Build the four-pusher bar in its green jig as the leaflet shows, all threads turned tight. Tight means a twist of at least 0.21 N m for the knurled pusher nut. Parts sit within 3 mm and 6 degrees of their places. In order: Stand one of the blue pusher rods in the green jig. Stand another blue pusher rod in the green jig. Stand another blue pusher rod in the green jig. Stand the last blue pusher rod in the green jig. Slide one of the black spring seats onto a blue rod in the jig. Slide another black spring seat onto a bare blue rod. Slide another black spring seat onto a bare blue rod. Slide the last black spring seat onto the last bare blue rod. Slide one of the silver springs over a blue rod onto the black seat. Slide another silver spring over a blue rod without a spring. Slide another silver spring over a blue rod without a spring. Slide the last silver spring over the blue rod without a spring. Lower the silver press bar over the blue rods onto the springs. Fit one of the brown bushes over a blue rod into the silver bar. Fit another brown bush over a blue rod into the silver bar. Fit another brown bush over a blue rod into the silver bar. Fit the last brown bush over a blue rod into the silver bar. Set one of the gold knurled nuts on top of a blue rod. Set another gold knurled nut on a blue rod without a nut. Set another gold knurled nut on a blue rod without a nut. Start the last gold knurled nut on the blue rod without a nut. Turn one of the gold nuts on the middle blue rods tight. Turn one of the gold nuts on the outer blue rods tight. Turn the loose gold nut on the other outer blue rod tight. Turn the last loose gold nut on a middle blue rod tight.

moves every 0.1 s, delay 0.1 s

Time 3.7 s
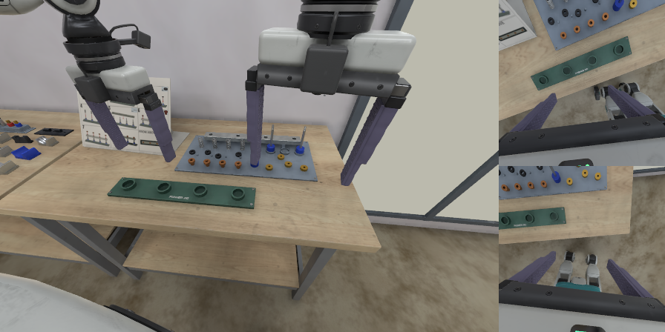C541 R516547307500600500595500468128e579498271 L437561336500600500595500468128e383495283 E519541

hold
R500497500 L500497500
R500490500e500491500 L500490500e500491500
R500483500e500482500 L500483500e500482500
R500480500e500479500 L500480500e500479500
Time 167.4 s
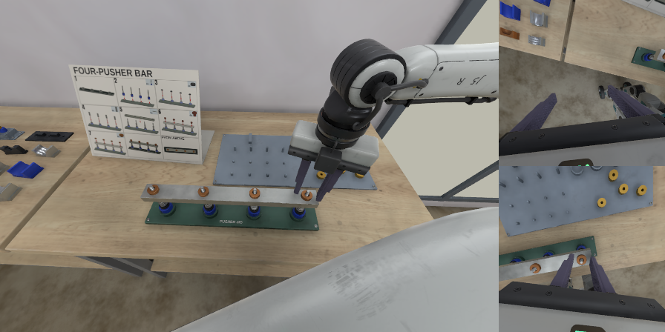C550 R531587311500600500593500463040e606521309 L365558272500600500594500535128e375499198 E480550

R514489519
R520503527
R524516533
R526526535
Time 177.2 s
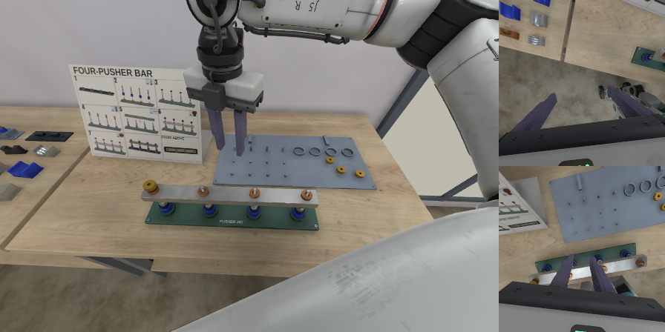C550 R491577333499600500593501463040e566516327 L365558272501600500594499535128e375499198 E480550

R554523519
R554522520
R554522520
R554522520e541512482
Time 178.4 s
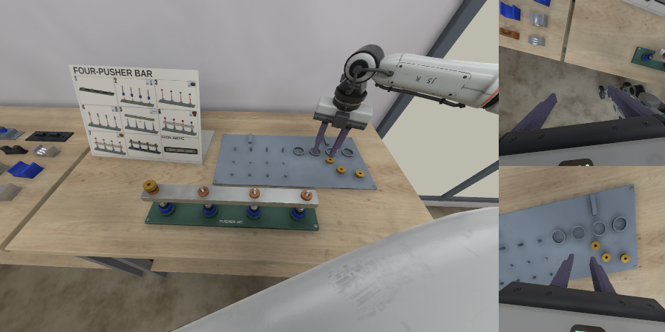C550 R561606358500600500593500463040e612533304 L365558272500600500594499535128e375499198 E480550

R523509509
R514506506
hold
R501500500
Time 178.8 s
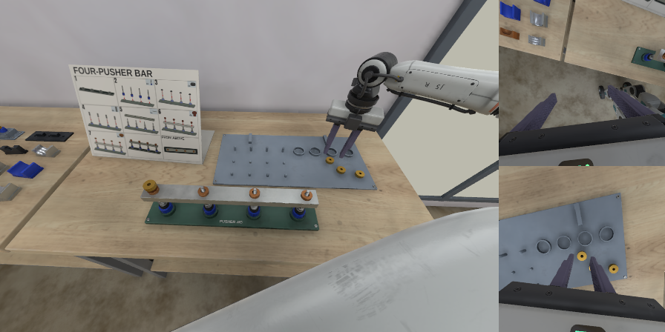C550 R568609361500600500593500463040e614534303 L365558272500600500594500535128e375499198 E480550

hold
hold
hold
R499512500
R498524499
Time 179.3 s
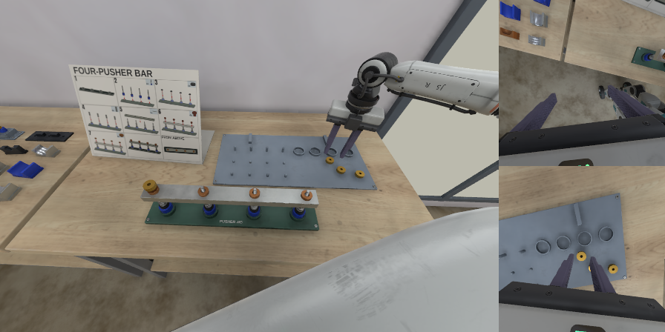C550 R568609361500600500593500463040e614535303 L365558272500600500594500535128e375499198 E480550

R499525499
R500518500
R500509500
hold
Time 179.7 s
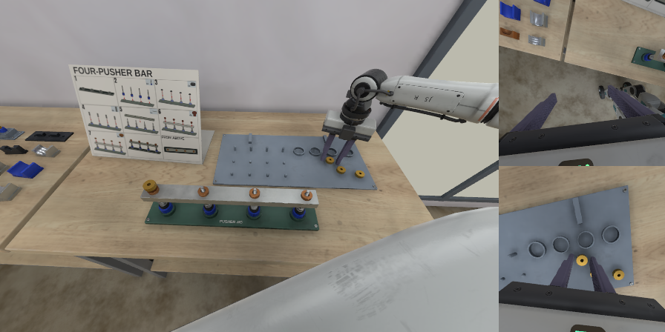C550 R567619361500600500593500463040e613536304 L365558272500600500594500535128e375499198 E480550

hold
R501500500500500500460
hold
R500500500
hold
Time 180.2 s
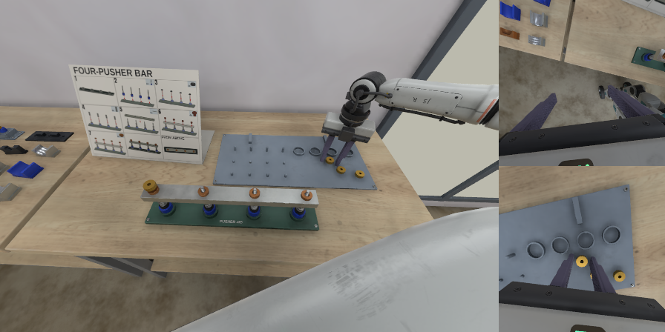C550 R567619361500600500593500463040e613536303 L365558272500600500594500535128e375499198 E480550

hold
hold
R499499499
R493494497
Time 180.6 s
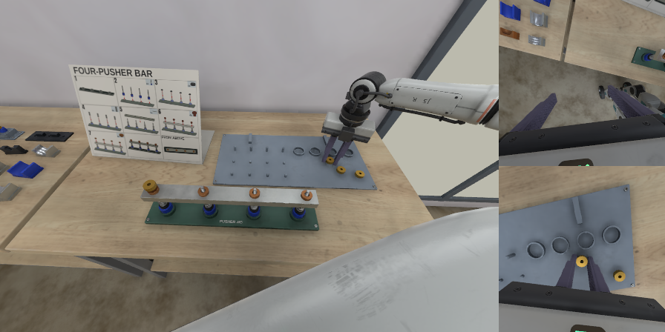C550 R567619361500600500593500463027e613536303 L365558272500600500594500535128e375499198 E480550

R486489494e498494503
R471485487e495493506
R458482482e490494511
R451481478e485495514
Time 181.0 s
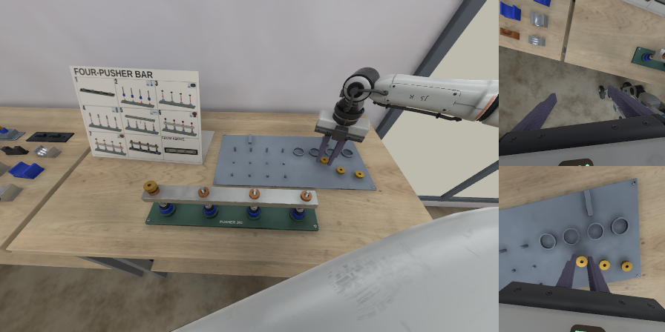C550 R555614356500600501593500463027e611535306 L365559272500600500594500535128e374499198 E480550

R448481477e481494518
R447482475e476494521
R445481475e472490522
R445482475
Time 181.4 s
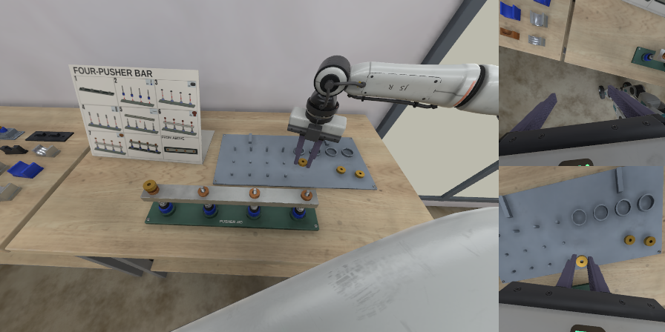C550 R532604345501600501593500463027e600530315 L365558272500600500594500535128e375498198 E480550

R445482475
R445482475
R445482475
R445482476
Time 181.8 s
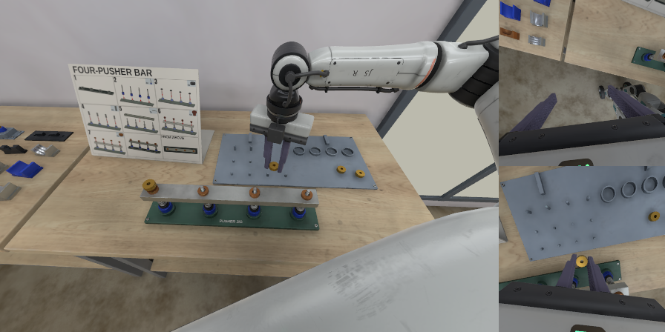C550 R508596333501600500593500463027e582526325 L365558272500600500594500535128e375498198 E480550

R445481476
R445482475e447484508
R447483476e448485504
R454485479
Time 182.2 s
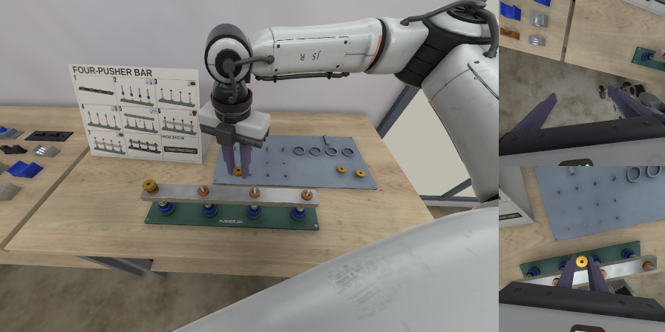C550 R484588322501600500593499463027e558520328 L365558272500600500594500535128e375498198 E480550

R462487483
R473490488
R483494493
R491498496
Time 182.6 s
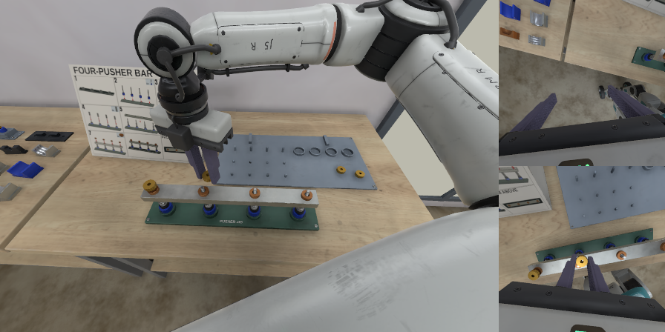C550 R471584316501600500593500463027e545518327 L365558272500600500594500535128e375499198 E480550

hold
R500500500
hold
hold
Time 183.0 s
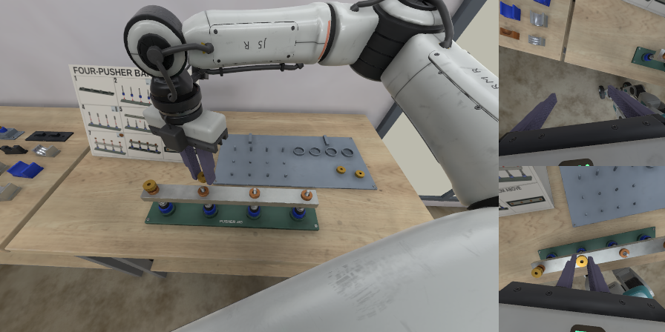C550 R470584316500600500593500463027e544518327 L365558272500600500594500535128e375499198 E480550

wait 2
R498500493
R496501488
R496503490
R498505495
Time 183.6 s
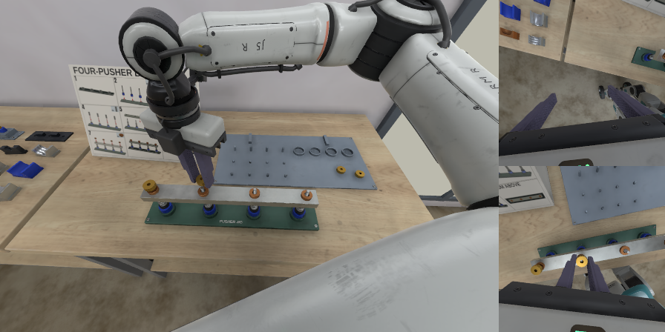C550 R469584313500600500593500463027e543518327 L365558272500600500594500535128e375499198 E480550

R500506499
R500506500
R500506500
R500506500
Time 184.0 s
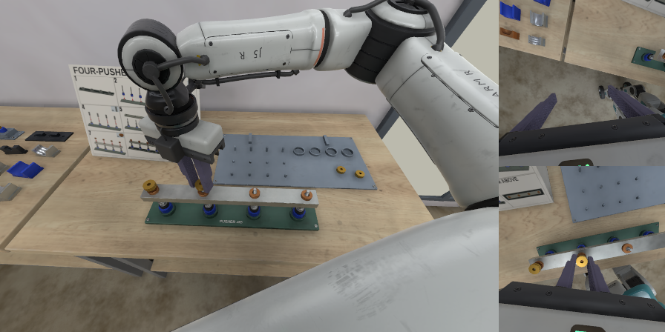C550 R469587312500600500593500463027e542519327 L365558272500600500594500535128e375499198 E480550

R500505500
R500504500
hold
hold
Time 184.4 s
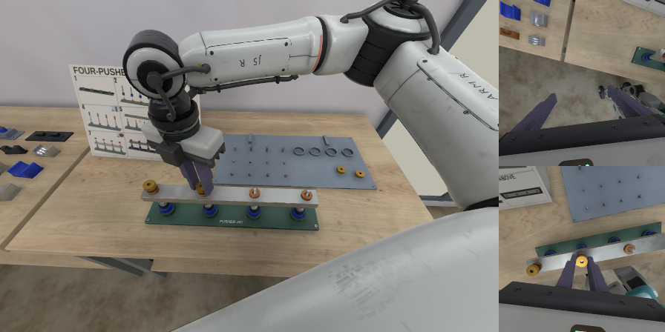C550 R469589312500600500593500463027e542520327 L365558272500600500594500535128e375499198 E480550

R500502500500500500513
hold
hold
hold
hold
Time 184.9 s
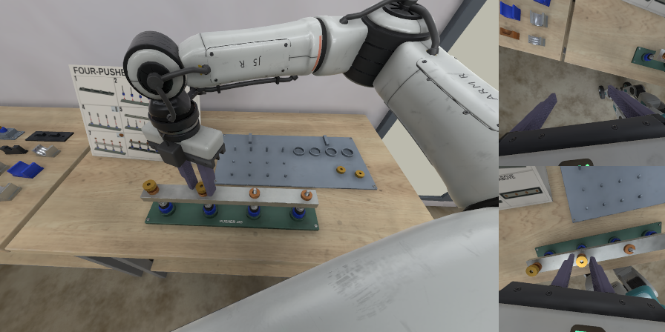C550 R469589312500600500593500463040e542520327 L365558272500600500594500535128e375499198 E480550

hold
R501491500
R501475501
R504463502
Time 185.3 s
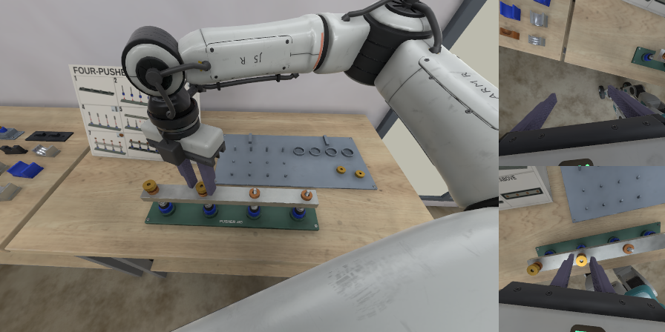C550 R469584312500600500593500463040e543518327 L365558272500600500594500535128e375499198 E480550

R510456503
R519459507
R529467511
R539482514e538493499
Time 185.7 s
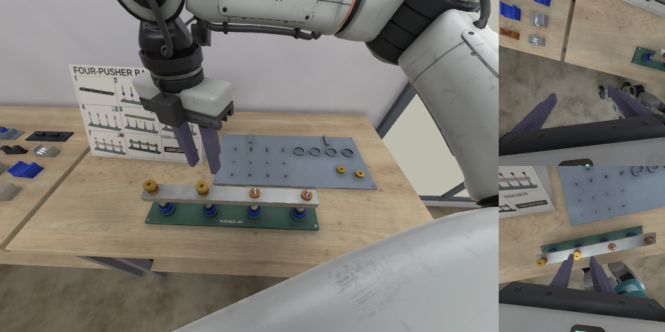C550 R477567315500600500593501463040e551511326 L365558272500600500594499535128e375499198 E480550

R548499517e548502499
R553513519
R554522519
R554526519
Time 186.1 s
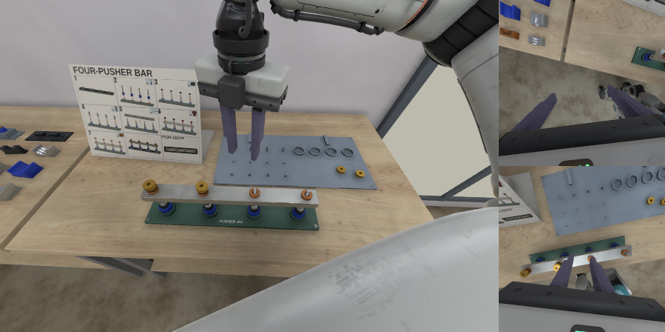C550 R499571323499600500593501463040e574515325 L365558272500600500594499535128e375499198 E480550

R553527518
R553528518
R553528519e545516478
R553527519
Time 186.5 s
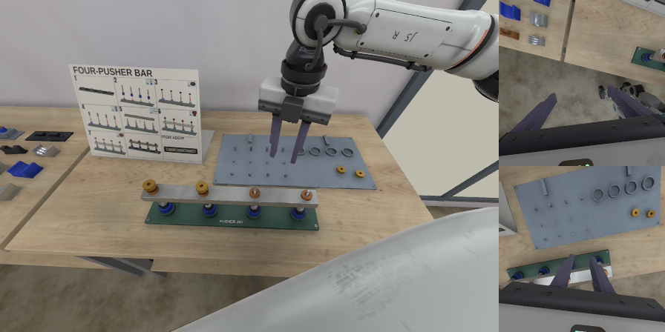C550 R523583332499600500593500463040e596525317 L365558272501600500594499535128e375499198 E480550

R553526519
R553527519
R553527519
R553526519
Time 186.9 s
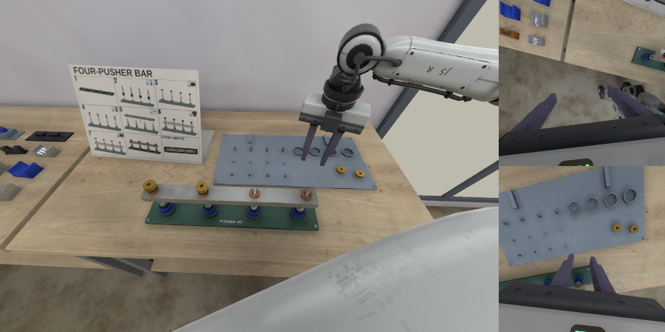C550 R546595340500600500593500463040e613532304 L365558272500600500594499535128e375499198 E480550

R552526519
R548524517
R541521514
R531516511
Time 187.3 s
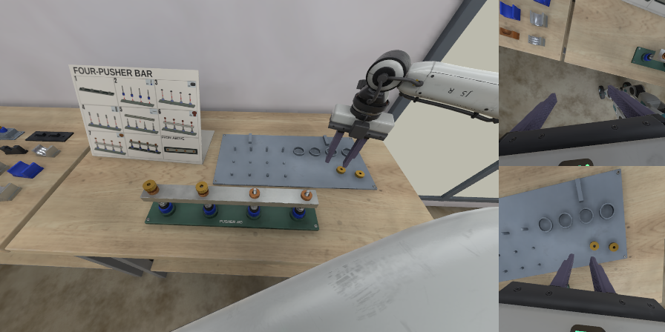C550 R567606348500600500593500463040e620535294 L365558272500600500594499535128e375499198 E480550

R521510508
R512506505
R505502502
hold
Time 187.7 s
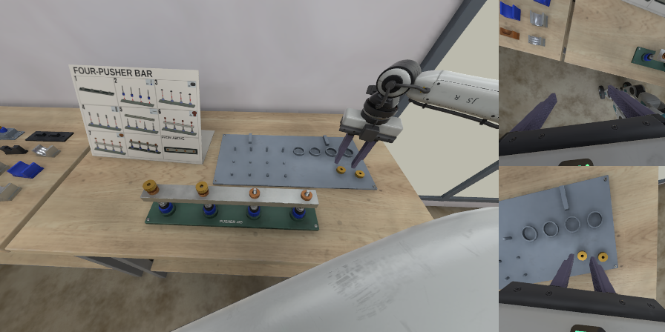C550 R574609350500600500593500463040e621535292 L365558272500600500594500535128e375499198 E480550

hold
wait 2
R499513500
R499524500
R500524499
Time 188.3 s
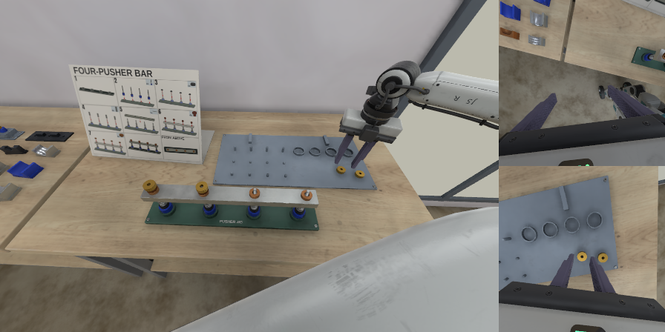C550 R574613350500600500593500463040e621536293 L365558272500600500594500535128e375499198 E480550

R500517500
R500509500
hold
hold
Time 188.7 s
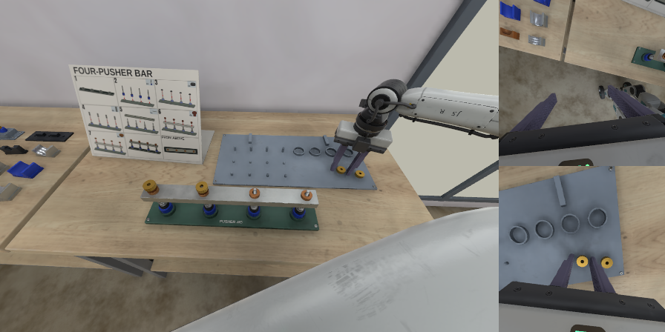C550 R574619350500600500593500463040e621537294 L365558272500600500594500535128e375499198 E480550

hold
R500500500500500500460
hold
hold
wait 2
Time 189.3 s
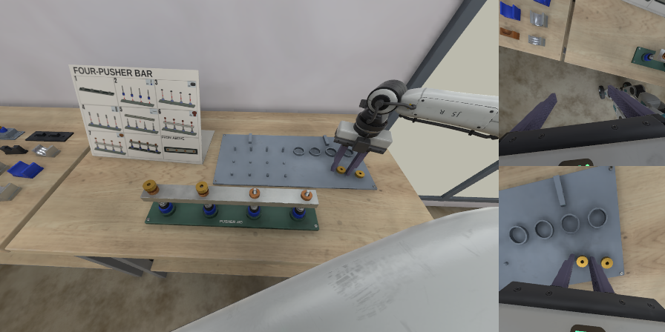C550 R574619350500600500593500463027e621537294 L365558272500600500594500535128e375499198 E480550

hold
R497497498
R492492496
R483486492
R470482487e496495508
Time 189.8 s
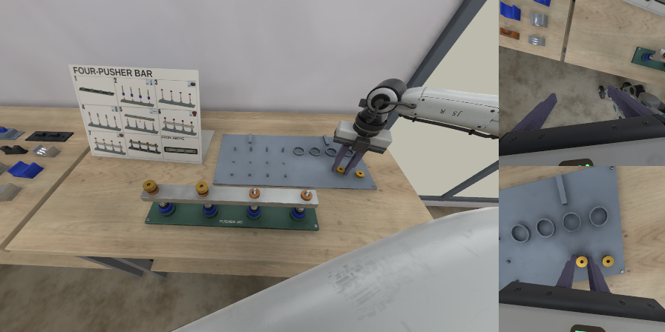C550 R571617349500600500593500463027e621537294 L365558272500600500594500535128e375499198 E480550

R461479482e493495512
R457478479e489496517
R455479478e485496520
R453479478e480493523
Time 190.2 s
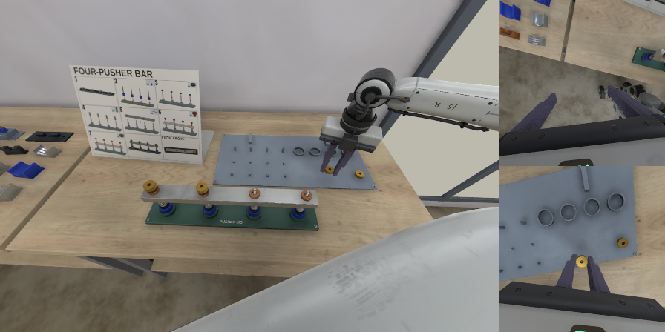C550 R554608341501600501593500463027e616535301 L365559272500600500594500535128e375499198 E480550

R451479477e476490526
R451478477e472492528
R452478478e468492528
R452479477e465487527 L500499500
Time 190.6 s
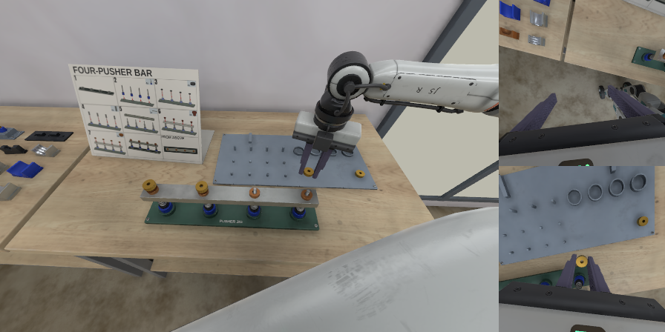C550 R533598330501600501593500463027e603530313 L365558272500600500594500535128e375498198 E480550

R452479477
R454479478
R459481481
R465485484
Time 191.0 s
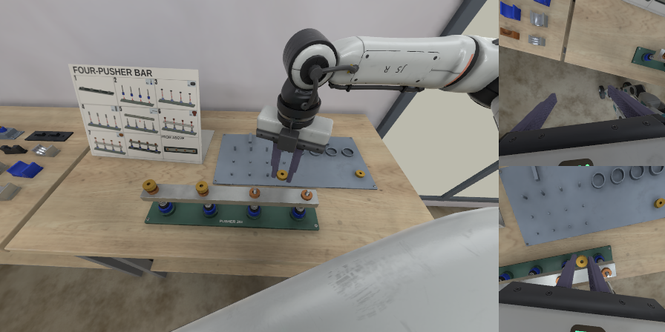C550 R512588320501600501593499463027e585524323 L365558272500600500594500535128e375498198 E480550

R473489487
R482492491
R490495495
R496498499
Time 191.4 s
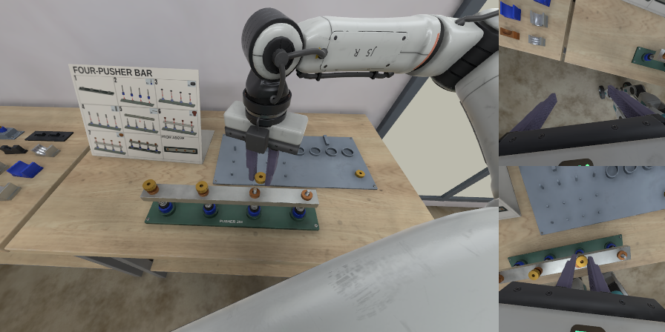C550 R502584315500600500593500463027e575521326 L365558272500600500594500535128e375498198 E480550

hold
hold
hold
hold
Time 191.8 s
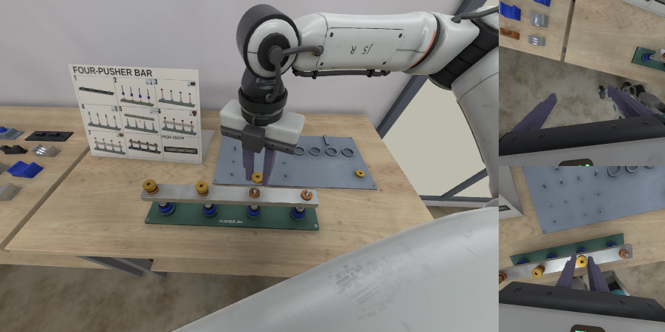C550 R501583315500600500593500463027e575521326 L365558272500600500594500535128e375498198 E480550

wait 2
R498500492
R495501486
R496503489
R498505495
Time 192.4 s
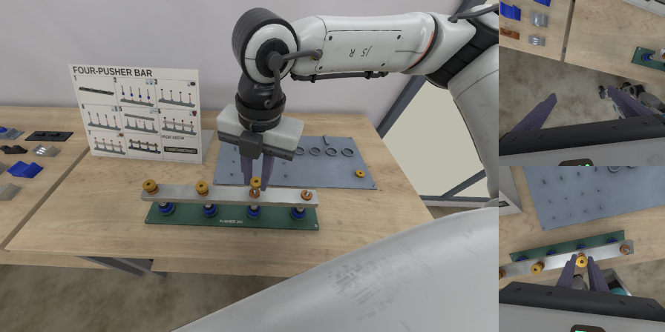C550 R500584311500600501593500463027e573521327 L365558272500600500594500535128e375498198 E480550

R499506499
R500506500
R500507500
R500507500
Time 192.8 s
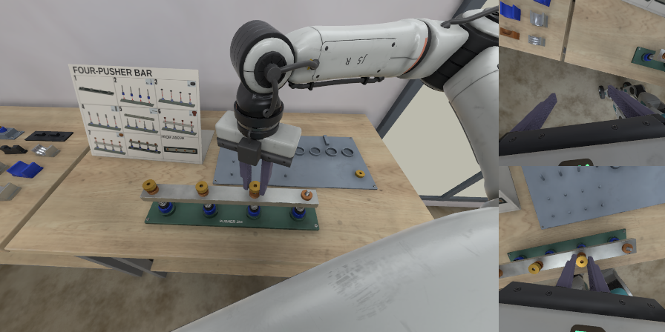C550 R500587311500600500593500463027e573523327 L365558272500600500594500535128e375498198 E480550

R500505500
R500503500
hold
R500501500
hold
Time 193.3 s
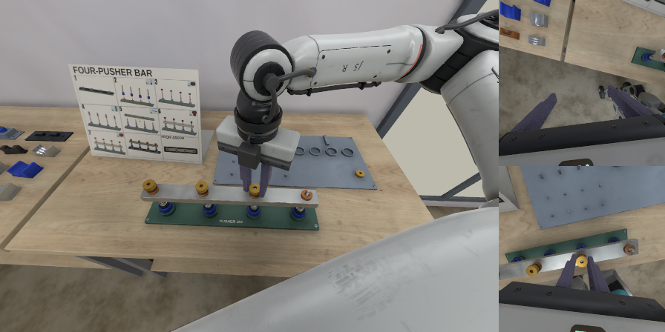C550 R500588311500600500593500463027e573523327 L365558272500600500594500535128e375498198 E480550

hold
R500501500500500500513
hold
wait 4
R501491500e503493499
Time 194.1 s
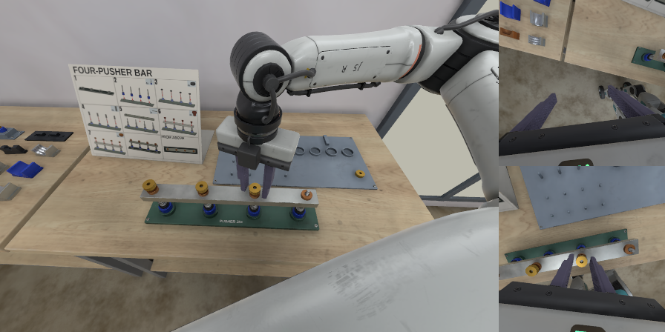C550 R500589311500600500593500463040e573524327 L365558272500600500594500535128e375498198 E480550

R501476500e501484497
R504464502500499500500
R509458504500498500500
R518460507500497500500
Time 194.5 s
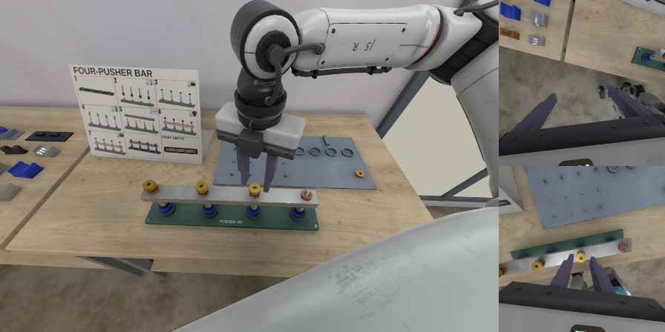C550 R501577312500600500593500464040e575517325 L365558272500600500594500535128e375499198 E480550

R527469510500495500500
R537484514500494500500
R546502518499493499500
R550517520499492499500e549518478
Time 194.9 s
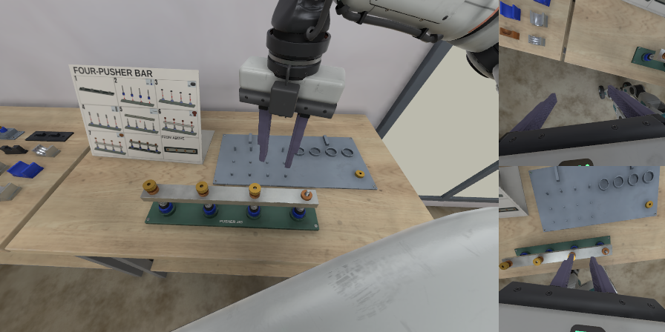C550 R515566317499600500596501471040e591518319 L365558272501600500594499535128e375499198 E480550

R551526520500491500500
R551530519501491500500
R550531519501491499500
R550530519500491499500
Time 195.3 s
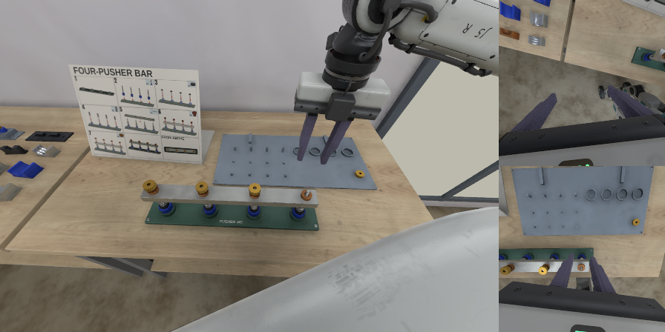C550 R537578326499600500599501484040e611528306 L365558272501600500594499535128e375499198 E480550

R550530520500492499500
R550530520501492499500
R550530520501491499500
R550530519501491499500
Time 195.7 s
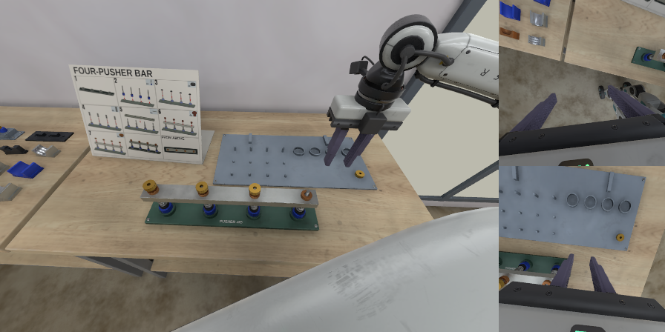C550 R559592335500600500600500497040e622534291 L365558272501600500594499535128e375499198 E480550

R549530519500492500500
R545527518500492500500
R538523516501493499500
R529517512501495499500
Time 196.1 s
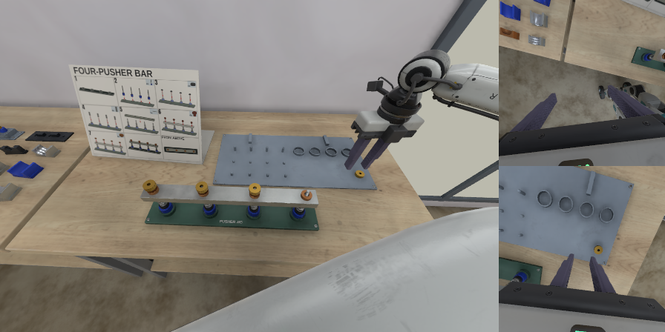C550 R580604343500600499600501509040e626535283 L365558272500600500594499535128e375499198 E480550

R520512508501496500500
R511507505
R504502502
hold
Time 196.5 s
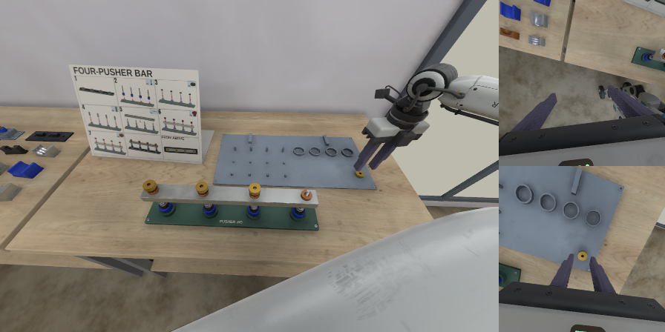C550 R588609346499600500599501514040e627535282 L365558272500600500594500535128e375499198 E480550

hold
R500500500
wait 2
R500513499
R500524499
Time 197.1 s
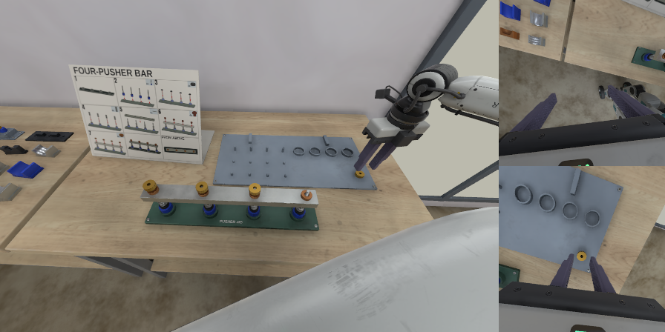C550 R588611346500600500599500514040e627535282 L365558272500600500594500535128e375499198 E480550

R500524500
R500517500
R500509500
hold
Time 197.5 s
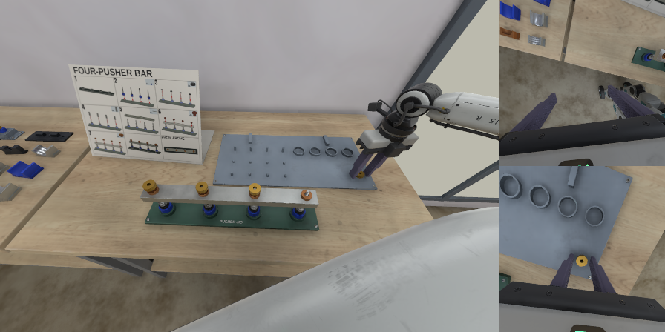C550 R588619346500600500599500514040e626536283 L365558272500600500594500535128e375499198 E480550

hold
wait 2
L499500499500499500500
L498500497501497499500
L497500496502494498500
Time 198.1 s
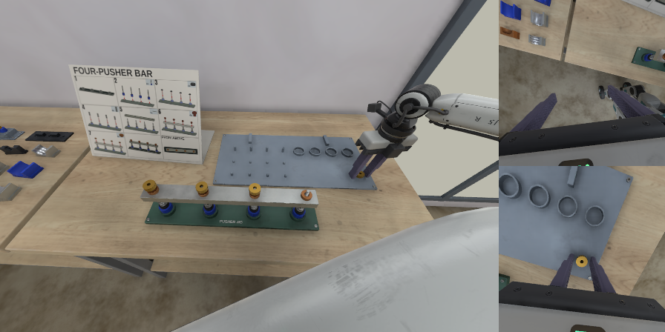C550 R588619346500600500599500514040e626536283 L365558272501600501593499537128e374499197 E480550

L497501494502492497500
L497502493502491496500
L496503492503489496500e498511487
L496504492504487495500
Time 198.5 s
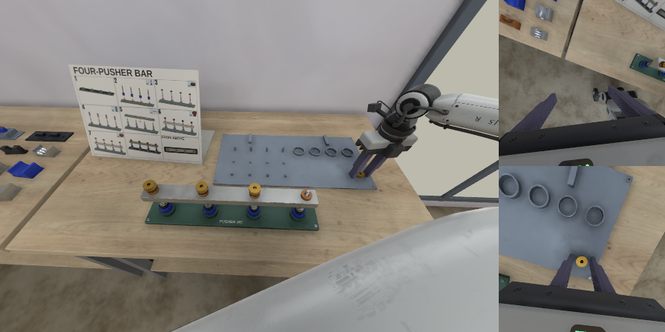C550 R588619346500600500599500514040e626536283 L363559269506600505586492550128e373504192 E480550

L499504493504486493500
L500506494503485492500
L502508496503485491500e496523488
L505509498504485490500e496525490
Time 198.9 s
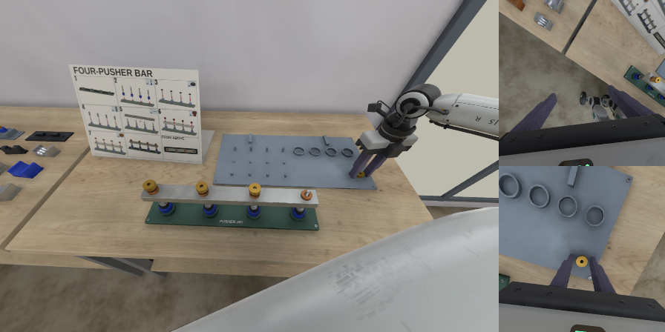C550 R588619346500600500599500514040e626536283 L363561266516598514571479567128e371514186 E480550

L508510502503485488500e495530493
L512511506502486487500e494533499
L516511510502487487500e494533503
L520509515501489487500e495534507
